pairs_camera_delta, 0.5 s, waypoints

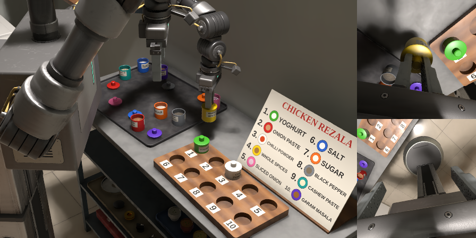R -49 -136 1304, 0 83 56, -4 55 -83, 110. L 106 -56 1797, 0 83 56, -34 52 -78, 16. Base. Camera 1110, 0 -83 -56

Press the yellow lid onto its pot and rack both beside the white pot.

R: position x=+0 y=+0 z=+0 | L: position x=+71 y=+97 z=-163 rotation rx=-0.1 ry=+0.4 rz=+0.3 grip=-16 | base forward=+0 left=+0 turn_left=+0.0
